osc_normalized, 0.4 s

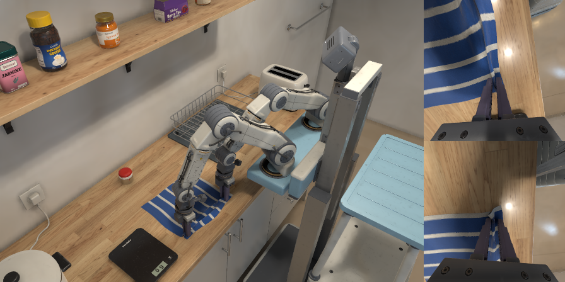R 443 308 13, 0 0 -100, -98 22 0, 15. L 453 547 13, 0 0 -100, -98 22 0, 8. Camera -145 1135 1180, 48 -60 -64, -79 -61 -1

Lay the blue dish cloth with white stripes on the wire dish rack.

[-0.012, 0.004, 0.000, 0.003, -0.003, 0.000, 0.80, 0.012, -0.003, -0.003, 0.002, 0.003, 0.000, 0.99]
